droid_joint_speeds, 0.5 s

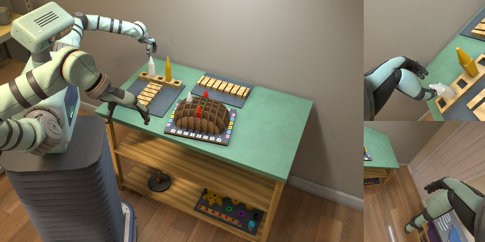R joints 39 140 -4 106 159 -87 45, 336 -351 601, 0 0 -100, 100 0 0, 81, tips 13 -10 103, 18 89 104, 3 90 105. L joints -18 92 7 92 75 -67 89, 367 662 203, 0 -1 -100, -52 -85 1, 36, tips 13 -15 105, 18 -64 105, 4 -64 105. Torso joints 290. Base. Camera 443 -1022 1190, 4 74 -67, 100 -6 0

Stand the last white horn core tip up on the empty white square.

[0.00, 0.00, 0.00, 0.00, 0.00, 0.00, 0.00, 0.00, 0.000, 0.000, 0.000, 0.000, 0.000, 0.000, 0.000, 0.000, 0.000, 0.03, -0.04, -0.05, -0.04, -0.05, 0.02, 0.02, 0.54, 0.000, 0.000, 0.000, 0.000, 0.000, 0.000, 0.000, 0.000, 0.000, 0.000, 0.000, 0.000, 0.000]
